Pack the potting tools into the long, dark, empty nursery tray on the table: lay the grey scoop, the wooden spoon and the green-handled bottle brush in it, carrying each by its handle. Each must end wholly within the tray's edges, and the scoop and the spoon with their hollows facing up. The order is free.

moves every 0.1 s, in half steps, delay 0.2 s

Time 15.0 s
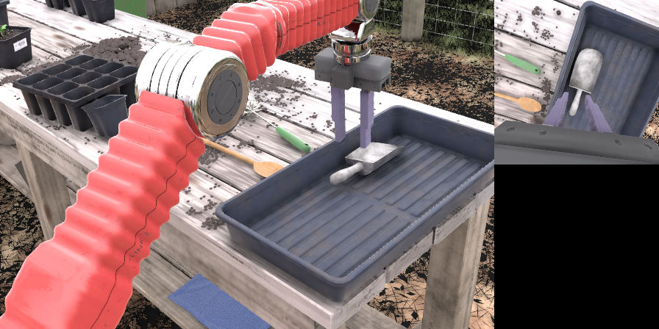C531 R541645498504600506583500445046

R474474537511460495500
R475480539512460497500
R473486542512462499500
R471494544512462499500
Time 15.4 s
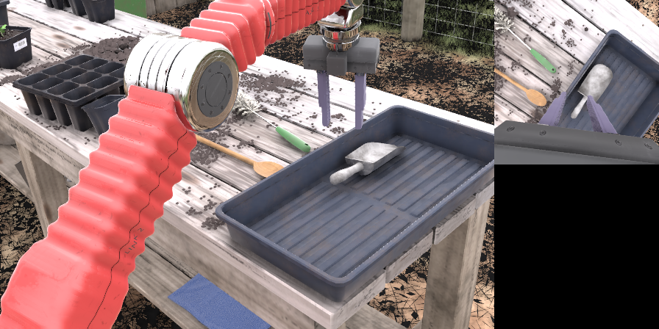C531 R537640504505599513594500467052

R469496544512462499500
R469498544512460499500
R469498542512460501500
R467498542512460503500
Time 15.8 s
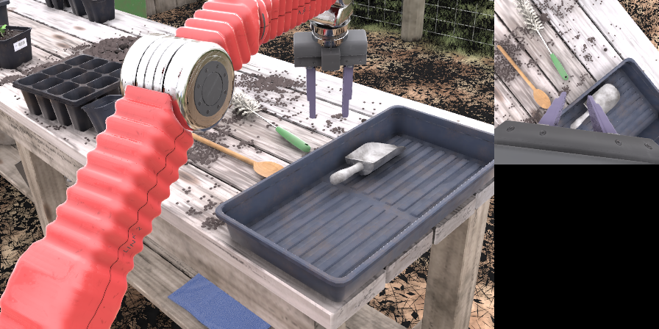C531 R531638514501597523600500498052

R467500542512462503500
R467506540512462503500
R468508538513462504500
R470514538513462504500
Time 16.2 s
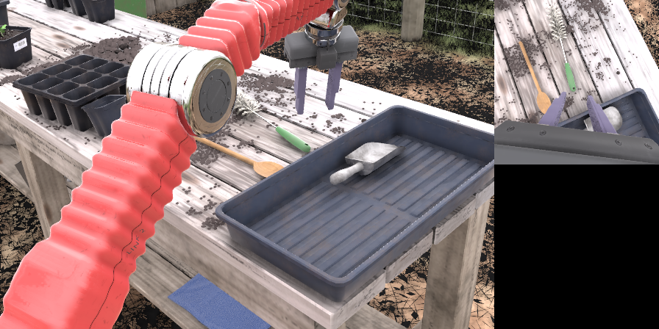C531 R524639522492595529597500525052

R472520536511462505500
R474530531509468505500
R477540527507476505500
R484538516504486503500
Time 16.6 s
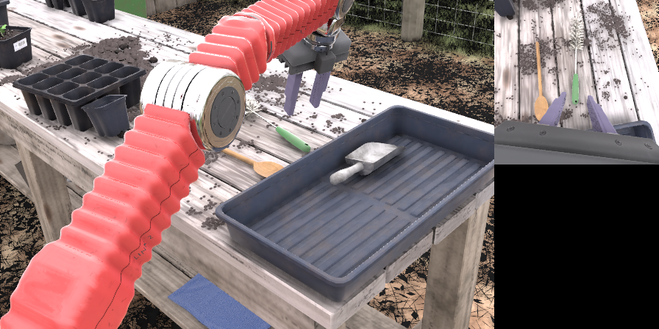C531 R518643530481593533586500550052

R493530507
R498516502
R500510500
R500502500
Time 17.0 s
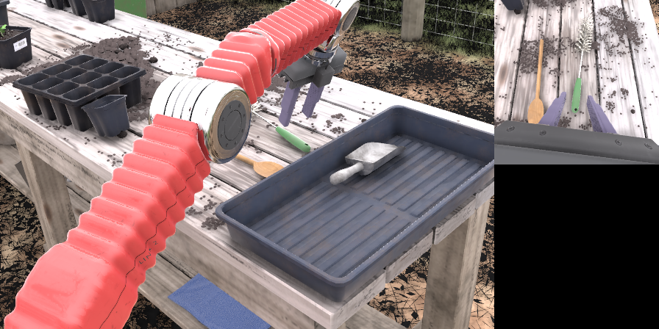C531 R515650533476591533582500558052

hold
hold
hold
R498512502
R497528506
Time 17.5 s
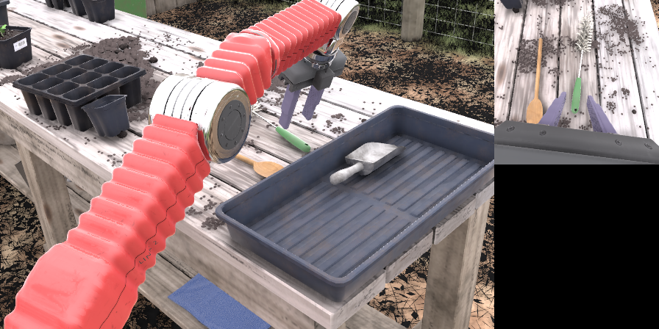C531 R516651533476591533582500557052

R495542509
R495544509500498500500
R495540507
R497532506
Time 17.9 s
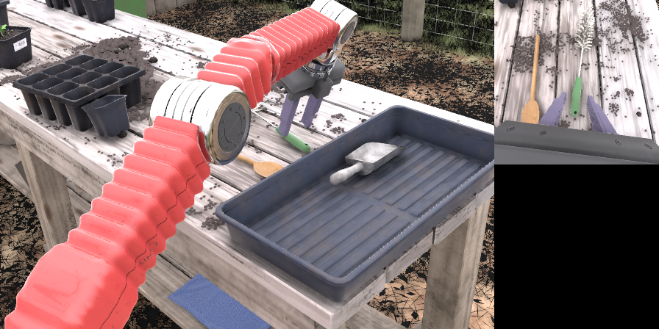C531 R515658534476591533582500557052

R496522502
R498518500
R498506500
hold
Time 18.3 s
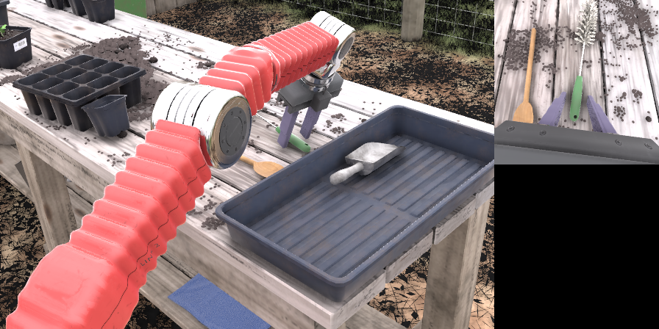C531 R514664535476591533581500558052

hold
R500498500
hold
hold
R500496498500500500460
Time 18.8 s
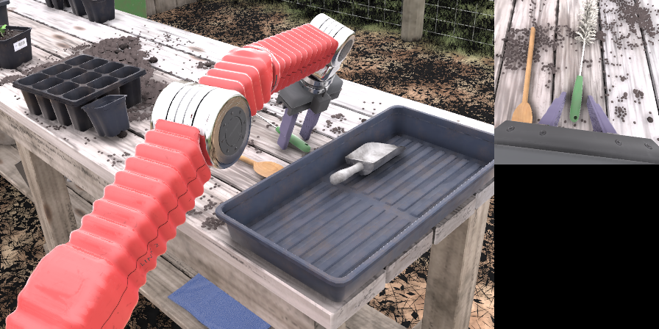C531 R514665535476591533581500558052

R500496500500500500460
R498496500500500500460
R498498500
hold
hold
